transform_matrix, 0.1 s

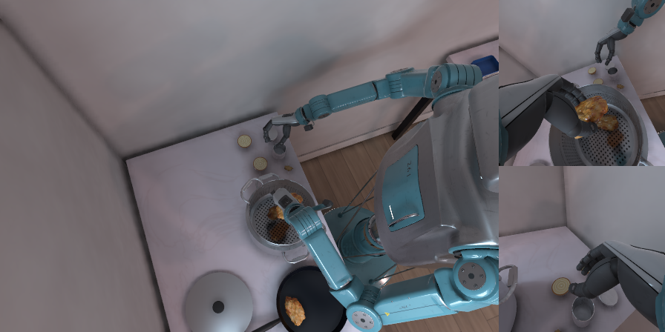R 473 -252 133, 26 56 -79, 91 -42 0, 30, tips 15 24 125, 21 69 125, 4 69 125. L 416 11 236, -19 -11 -98, -73 68 6, 46, tips 15 -13 124, 21 -75 126, 4 -73 125. Base. Camera 513 338 1380, 3 -36 -93, -100 -8 0
right matrix: 0.337 0.906 0.257 0.473 0.716 -0.424 0.555 -0.252 0.612 -0.003 -0.791 0.133; gripper: 0.030; thumb: 0.015 0.024 0.125; index: 0.021 0.069 0.125; middle: 0.004 0.069 0.125
left matrix: -0.658 -0.729 -0.190 0.416 -0.723 0.682 -0.114 0.011 0.212 0.063 -0.975 0.236; gripper: 0.046; thumb: 0.015 -0.013 0.124; index: 0.021 -0.075 0.126; middle: 0.004 -0.073 0.125
base: 0.000 0.000 0.000

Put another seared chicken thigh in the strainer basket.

right matrix: 0.335 0.906 0.259 0.473 0.716 -0.423 0.555 -0.252 0.613 -0.001 -0.790 0.133; thumb: 0.015 0.023 0.125
left matrix: -0.655 -0.732 -0.188 0.429 -0.727 0.678 -0.108 -0.017 0.207 0.066 -0.976 0.225; gripper: 0.031; thumb: 0.016 -0.026 0.123; index: 0.021 -0.067 0.124; middle: 0.004 -0.069 0.124
